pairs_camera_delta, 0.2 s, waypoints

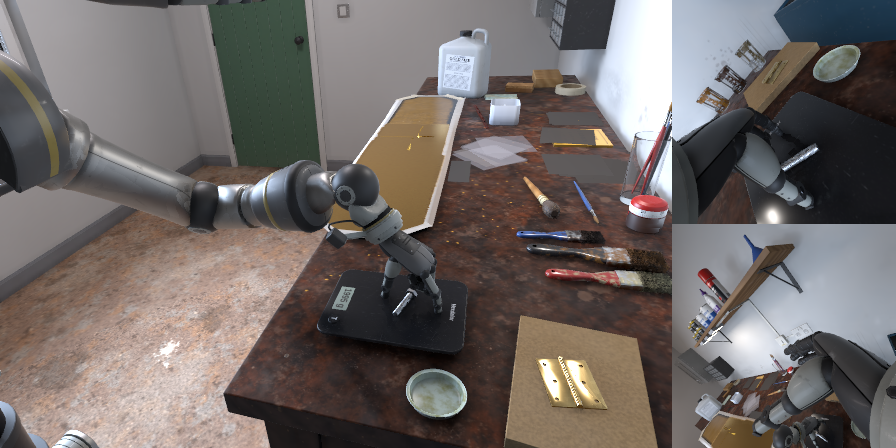R -94 -191 301, 23 -33 91, 97 4 -23, 81, tips 13 -10 103, 18 89 104, 3 90 105, -11 90 102, -24 88 86. L 121 122 706, 9 88 47, -85 -18 49, 54, tips 12 8 104, 12 -82 104, 6 -37 59, -8 -34 53, -18 -33 48. Camera 481, -8 -87 -48

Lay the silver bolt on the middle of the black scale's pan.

R: position x=+2 y=+0 z=+1 rotation rx=-0.1 ry=+0.0 rz=-0.1 | L: position x=-1 y=+6 z=+5 rotation rx=+0.3 ry=-0.4 rz=+0.7 grip=-16 thumb thumb_x=+1 thumb_y=-11 thumb_z=+2 index index_x=+1 index_y=+10 index_z=+1 middle middle_x=+0 middle_y=+0 middle_z=-2 ring ring_x=+0 ring_y=+0 ring_z=-1 little little_x=+1 little_y=+0 little_z=-1
